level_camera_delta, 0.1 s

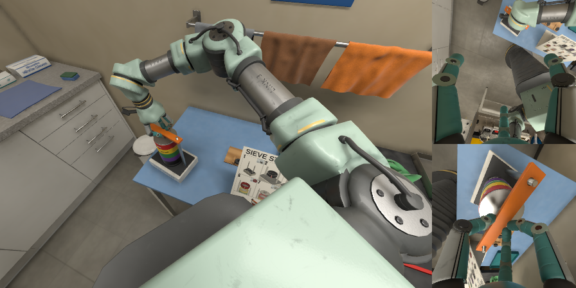R -212 468 435, 12 98 13, 51 -18 84, 18, tips 0 -25 148, 7 11 142, -8 10 143. L -298 -2 270, 0 100 0, 85 0 53, 142, tips 0 82 147, 71 -41 147, -71 -41 147. Base. Head -32 52. Camera 1530, 0 79 61, 100 0 0

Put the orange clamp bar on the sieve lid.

R500505500500500500486t500521491i500485495m500485496 L500500500500500500500 B500500500
